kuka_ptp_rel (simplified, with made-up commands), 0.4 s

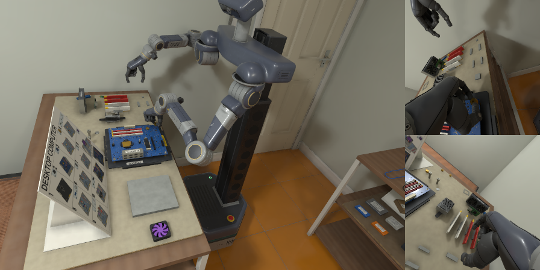R joints 92 89 -88 117 73 -59 29, 431 -351 181, 0 0 -100, 100 0 0, 40, tips 15 9 124, 15 84 125, 6 44 74, -10 40 66, -21 39 59. L joints 16 42 -80 101 38 -68 8, 367 -105 40, 1 0 -100, -40 92 0, 3, tips 23 -34 106, 18 -60 109, 6 -44 63, -10 -42 56, -22 -42 51. Torso joints 542. Base. Camera 598 972 797, -35 -73 -58, -93 34 14

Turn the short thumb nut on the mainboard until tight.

R: PTP_REL {A1 0.03, A2 0.04, A3 0.04, A4 0.10, A5 -0.02, A6 -0.03, A7 0.08}
R: GRIP(40.3)
L: PTP_REL {A1 -1.77, A2 6.86, A3 1.40, A4 -8.90, A5 24.34, A6 1.44, A7 -31.59}
L: GRIP(0.0)
